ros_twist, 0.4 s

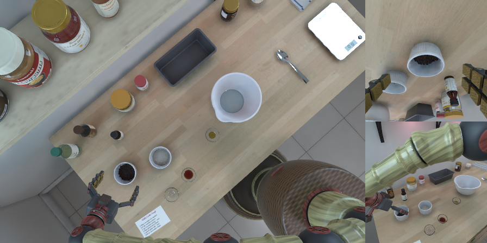R 597 508 92, 26 -46 -85, 87 50 0, 132. Camera 550 237 1113, 6 -6 -100, -65 -76 1

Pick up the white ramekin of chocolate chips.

twist: {linear: {x: 0.020, y: -0.040, z: -0.093}, angular: {x: 0.00, y: 0.00, z: 0.00}}
gripper: {position: 0.116}
